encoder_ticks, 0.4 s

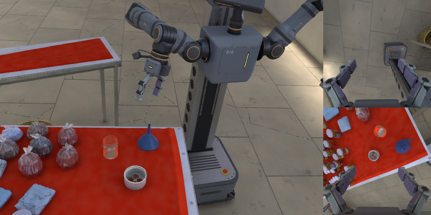R joints 13 123 103 108 -87 -34, 428 -490 305, 21 -26 -94, -66 67 -33, 106. L joints 4 146 110 145 -77 11, 402 337 276, 0 0 -100, 0 -100 0, 106. Torso joints 563. Camera 1282 -685 928, -77 23 -60, 23 97 8
2201,3451,3219,3275,1058,1663,106,2092,3708,3299,3697,1168,2177,106,563

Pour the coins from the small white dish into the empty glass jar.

2164,3313,3361,2969,1120,1485,106,2092,3707,3299,3697,1168,2177,106,563
